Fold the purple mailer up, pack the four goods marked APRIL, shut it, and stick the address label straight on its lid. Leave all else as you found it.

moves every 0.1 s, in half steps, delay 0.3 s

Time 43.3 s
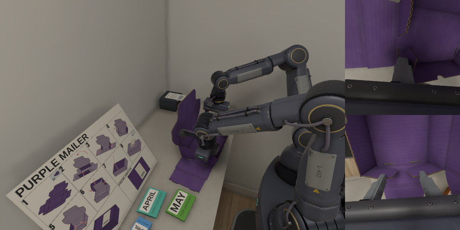C533 R548642442499600501411499546067e623562450 L531648389513594533544465583000e575551330

hold
hold
hold
R504518500499500497460 L498478495500500500534
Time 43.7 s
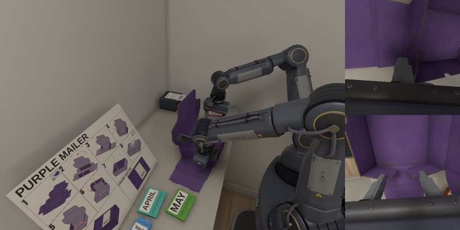C533 R548642442499600501411499546067e623562450 L530648385513593535545464582000e574551326

R504518500499500497460 L496456489
R503518499499500497460 L495448488501500503500
R503520499 L494452490499498506500
R504520500496500496469 L496470498497496514500
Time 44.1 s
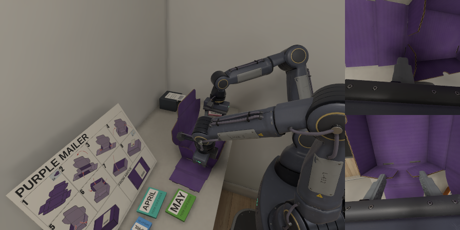C533 R548642442500600501411499546067e623562450 L529645385513593534545464582000e575551324

R504520500496502491500 L500492509495496524500
R505518498495502488500 L502508519492494538500e532496498
R505520498494500490500 L501516525490490546500
R505520498 L502516528491490549500
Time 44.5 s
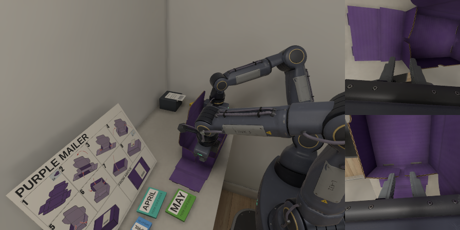C533 R548645442502600499411502546025e622563451 L528637384504594533546468583034e578550317

L501512525492492547500
L502506519495494536500
L500508513496496525500
L490522511498498513500
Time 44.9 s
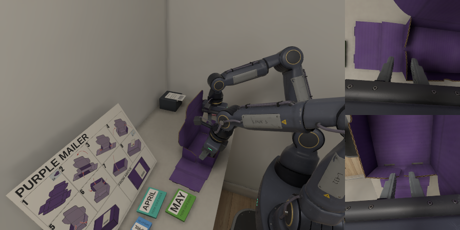C533 R548645442505600497411506546025e620564452 L528640389470592526548491587034e587549319

L481538511
L476548512
L476548512
L478542512
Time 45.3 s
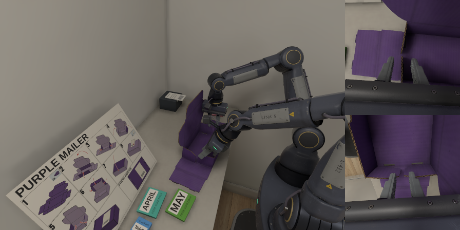C533 R548645442505600497411505546025e620564452 L527644392455586523546500589034e597549329

L482534509
L489518504
hold
L501500498
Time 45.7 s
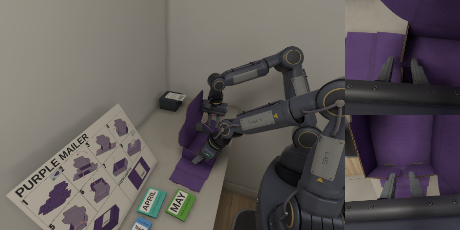C533 R548645442505600497411505546025e620564452 L522654395456587523546500589034e591551341

hold
L503500499500500500466
L504498502
L504498506
hold
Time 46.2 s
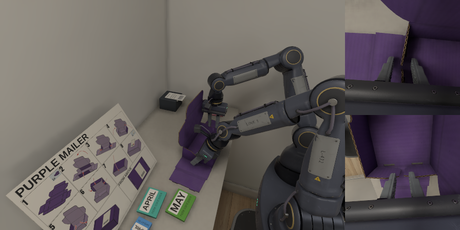C533 R548645442505600497411505546025e620564452 L521656395456587523546500589034e590552343

hold
L503500504500500500500
hold
hold
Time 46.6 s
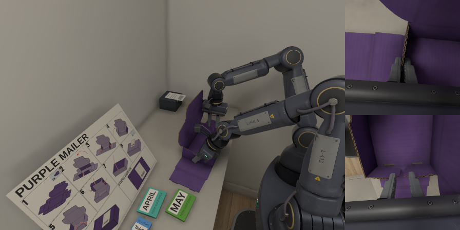C533 R548645442505600497411505546025e620564452 L521655396456587523546500589003e590552343

hold
R505498498498502495523
R504476500
R491458504496500494500
R477450511495500493500
R471458512496500491500
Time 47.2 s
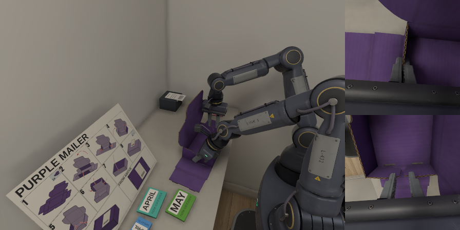C533 R548645442506600497411506546026e620564451 L521655396456587523546500589003e590552343

R474470512
R486484506499500497500
hold
hold
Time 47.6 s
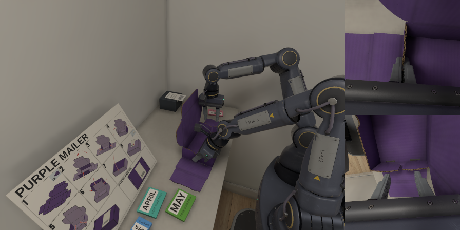C533 R544636445511599494412512546048e615566452 L521655396456587523546500589003e591552344

hold
R522502505501502503500
R543504513504504506500
R547498522502514510500
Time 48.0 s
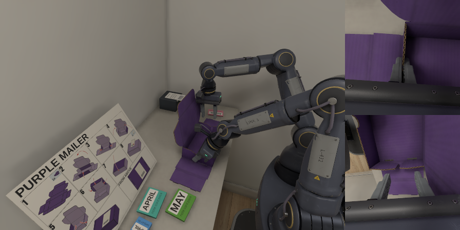C533 R542634446512599494412514545048e613567452 L521655396455587523546500589003e591552344

R540490527497526510500
R534482535492544512500
R525474539487560513500 L501500498503500499500
R524470546484570514500 L501500498513500493500
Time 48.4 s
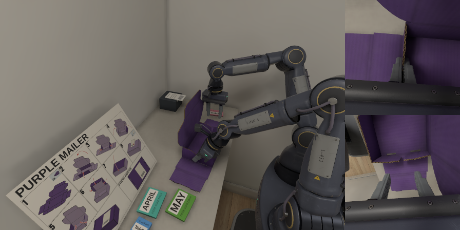C533 R550634449506600494415508552048e622563451 L521655396455587523546500589003e591552344

R524470550483576516500 L500500496524500488500
R525482553483578516500 L499500493527500487500
R525498557483578516500 L499500493524500488500
R527518558483576516500 L500500496515500492500
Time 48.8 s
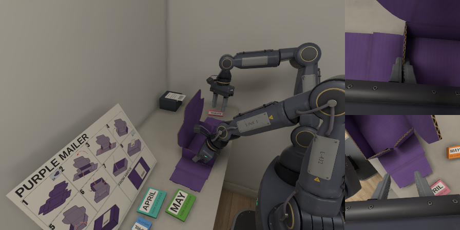C533 R556629459491598485446508584048e635559449 L521655396458586528546494589003e589552341

R526532560483576516500
R526534556487570513500
R521532547487560512500
R516534535490546511500
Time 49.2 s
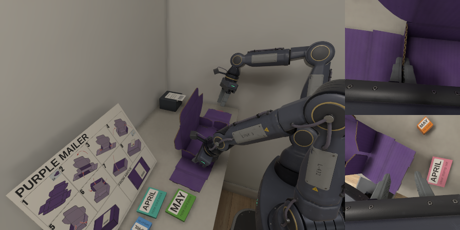C533 R562630472469594484501518598048e645557444 L521655395464584540545478587003e579551330

R512542526494534508500
R506552510496518503500
R502558496
R496548487
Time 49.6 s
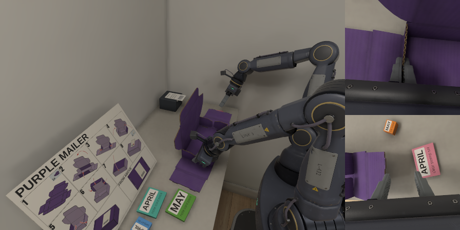C533 R566638482455589491539528588048e649556442 L521655395464585540545478587003e579551330

R490530479502500501500
R488518474
R488506474
R491488478
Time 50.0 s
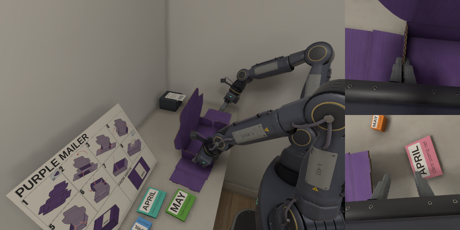C533 R565649481454589493543529585048e647557445 L521655395464584540545478587003e579551330

R496468485
R494450481497500501500 L500500500499500502500
R489444477495500502500 L502500501496500503500
R489452472494500504500 L502500501494500504500
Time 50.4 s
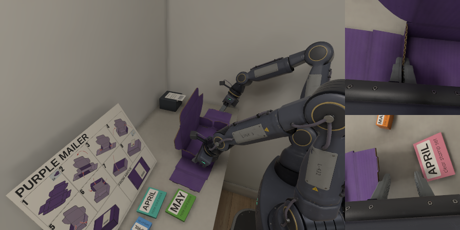C533 R563649477454589493543529585048e647557445 L521655395464584540545478587003e579551330

R488464470490500506500 L503502499488500505500
R486470461487500507500 L503502499486500506500
R483476458487500507500 L502502501484500505500
R481488453488500505500 L502504501484500505500
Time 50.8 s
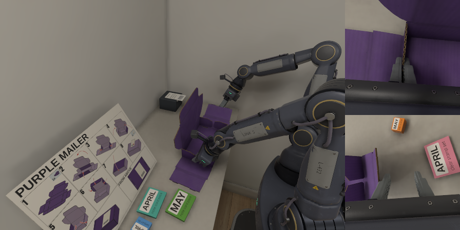C533 R561639471453587490543533584048e649556441 L521655396462585538545481587003e580551331

R481500453489500504500 L502504501483500507500
R481508453494498504500 L502504501486500506500
R481508457496498503500 L501504498489500504500
R481500457500500500500 L501504498
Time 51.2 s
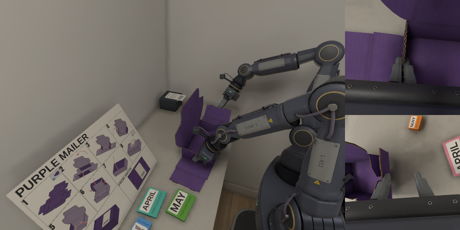C533 R557635463449584482542542580048e651555439 L521655396458586529546493588003e586551338

R479494458503500499500 L501504498498500499500
R478494455504500497500
R480498454504500497500
R482504460
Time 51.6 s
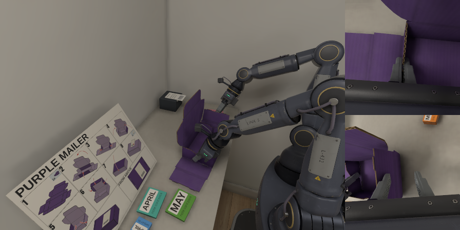C533 R552636454448583481541544580048e650555439 L521655396455586524546500589003e590552343

R484512465
R487516469
R487520469502498501500
R488524474505498498500
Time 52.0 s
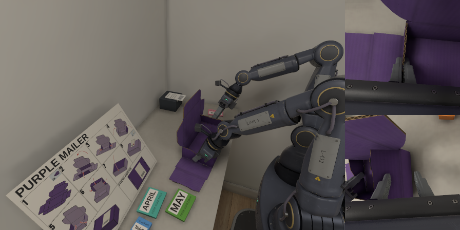C533 R548637445449584482542542581047e648555440 L521655396456586524547499588003e590552343

R492528480509500496500
R496528487514500494500
R497526492519500489500
R501522498522500488500
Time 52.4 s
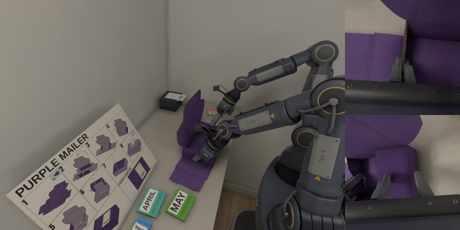C533 R545641440450585484542540582048e645556441 L521655396455586524547500588003e590552343

R501516498523500489500
R502510496524500488500
R503510495525500486500
R504516497528500485500
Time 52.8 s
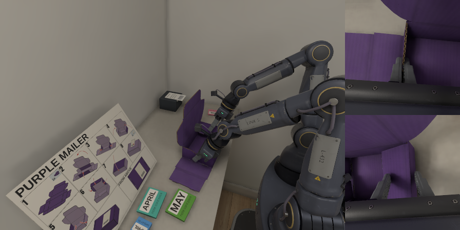C533 R545647438456590497544525586048e639556441 L521655396455586524547500589003e590552343

R504520500530500486500
R504522504530500484500e454504494
R505522507530500484500
R504518509527500487500
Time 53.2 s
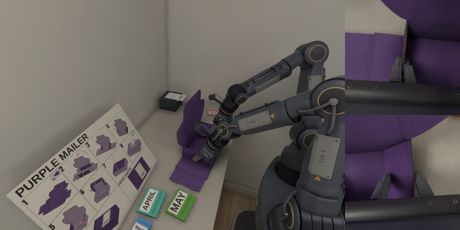C533 R545649438465593515545503589048e633555439 L521655396455586524547500589003e590552343

R504512509522500488500
R504506506513500493500
hold
R502500501502500501500
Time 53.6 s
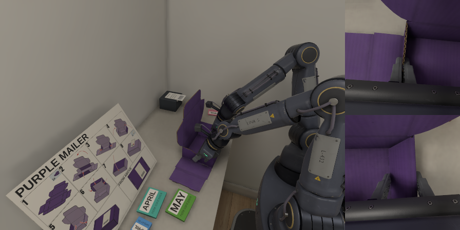C533 R546653439475591534544480587048e624556437 L521655396455586524546500589003e590552343

hold
R503498499
R503498499500502500460
R504498504500500500460
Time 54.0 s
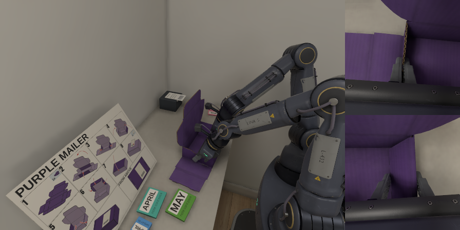C533 R546654440476590537544476587048e621556436 L521655396455586524547500589003e590552343

R506498510500500500460
R508498511500500500460
R508498511501500498490
R506500510504500497490
R504502506504500497491
